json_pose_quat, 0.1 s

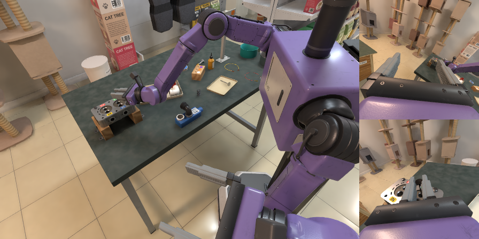R 755 -130 165, 96 -24 -16, -24 -97 4, 19. L 398 414 365, 93 -35 -7, -34 -93 17, 94. Camera 364 556 695, 12 -70 -71, -99 -9 -8
{"right": {"position": [0.755, -0.130, 0.165], "rotation": [0.094, 0.758, -0.079, 0.641], "gripper": 0.019}, "left": {"position": [0.398, 0.414, 0.365], "rotation": [0.179, 0.728, -0.071, 0.658], "gripper": 0.094}}

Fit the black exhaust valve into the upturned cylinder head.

{"right": {"position": [0.755, -0.130, 0.161], "gripper": 0.000}, "left": {"rotation": [0.178, 0.728, -0.070, 0.658]}}
